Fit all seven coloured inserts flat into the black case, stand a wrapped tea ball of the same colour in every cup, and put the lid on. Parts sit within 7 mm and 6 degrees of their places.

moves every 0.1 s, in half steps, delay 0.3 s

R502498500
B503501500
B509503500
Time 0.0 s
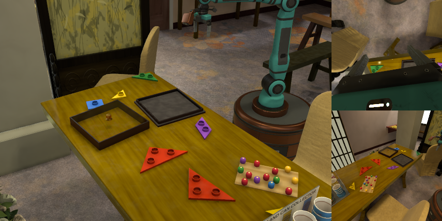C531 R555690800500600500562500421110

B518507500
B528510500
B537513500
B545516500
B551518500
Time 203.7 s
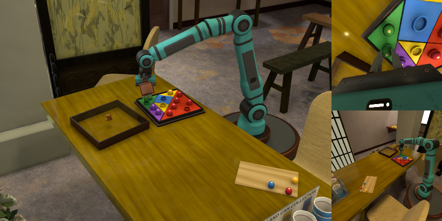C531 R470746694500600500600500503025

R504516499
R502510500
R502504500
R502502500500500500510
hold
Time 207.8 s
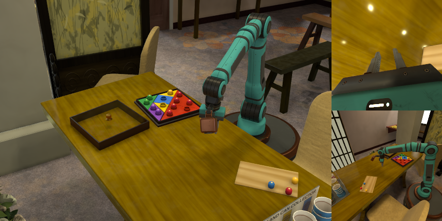C531 R553738593500600501595500470035

R578496409498508498500
R578498409500510498500
R578498408500510500500
R578498408500508500500
R578498408498508500500
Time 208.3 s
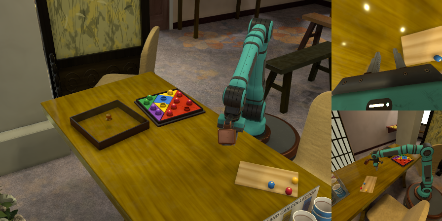C531 R570738571500600501593501463035

R578504409498508498500
R578514409498510498500
R576528410500510500500
R574538410500510500500
R568546420500508500500
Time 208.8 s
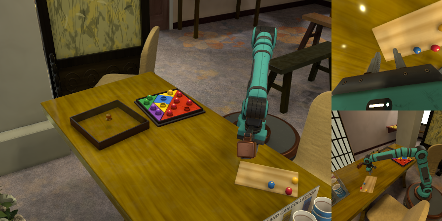C531 R588738550500600501590501457035

R557544434498508500500
R539536458
R522524477
R509512492
hold
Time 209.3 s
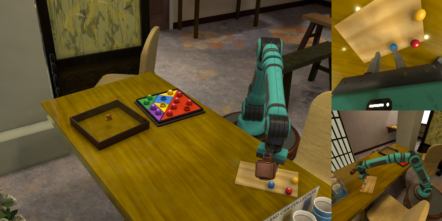C531 R604747530499600501587501450035

hold
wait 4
R499494504
hold
hold
hold
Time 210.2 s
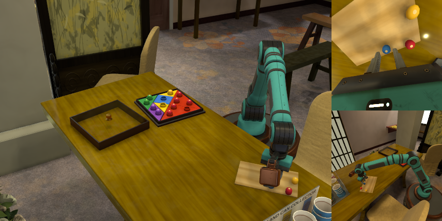C531 R607751527499600501586501449035

R499506504500502498500
R499514504
R499520504
R501520504
R501514504
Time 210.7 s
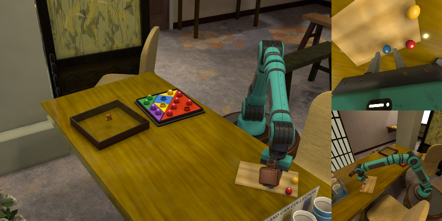C531 R607752527500600501586500449035

R501508504
R500502502498502500500
R500500502
hold
hold
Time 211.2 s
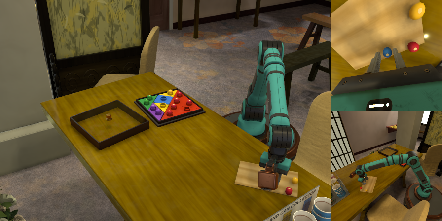C531 R607756527500600501586500449035

R500496502500500500497
hold
R500496502500500500497
hold
R500496502500500500497
hold
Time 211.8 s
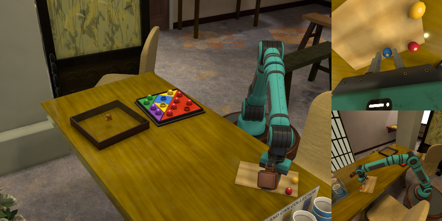C531 R607756527500600500585500448032

R500496502500500500497
hold
R500496502500500500497
R501488504
R497476507
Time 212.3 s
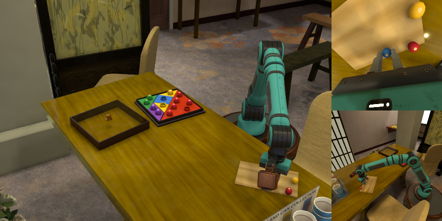C531 R607756527500600500585500448025

R489458518
R480446534
R463440562
R449440583
R440450599
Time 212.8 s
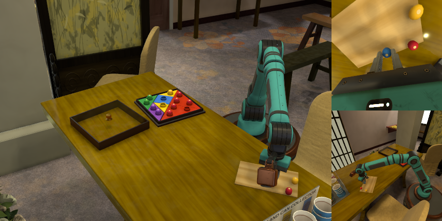C531 R606752529500600500585500448025

R435464606
R433482609
R431492609
R432496611
R434496611
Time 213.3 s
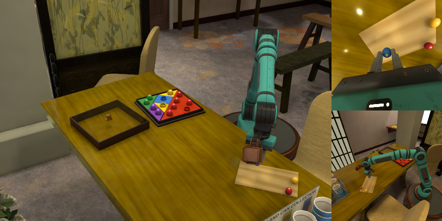C531 R593741549500600500585500448025

R434496611
R433496609
R431496609
R431498609
R434498611
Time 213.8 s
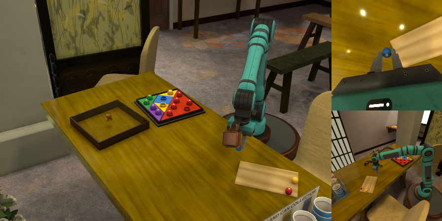C531 R578741573501600500585499448025

R434496611
R434496611
R431496609
R431498609
R431498609
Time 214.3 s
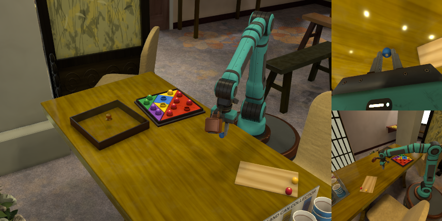C531 R562741598501600500585499448025

R434496611
R434498611
R433496609
R431498609
R431496609
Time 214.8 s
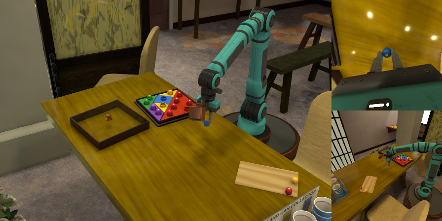C531 R547741623501600500585499448025

R431498609
R431498609
R431496609
R433496609
R433498609
